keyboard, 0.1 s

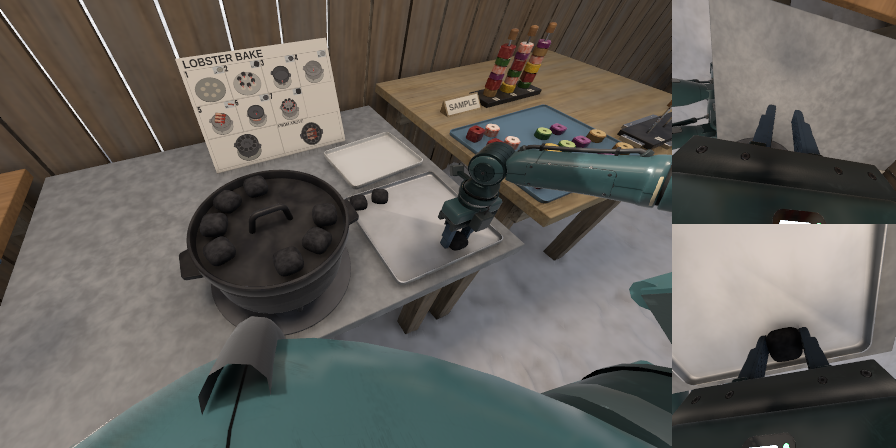R 274 507 399, 1 100 -1, 92 0 39, 43. L -470 319 198, 0 100 1, -42 -1 91, 24. Base. Camera 526, 0 75 66, 100 0 0

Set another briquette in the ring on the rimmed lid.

R> r10 x10
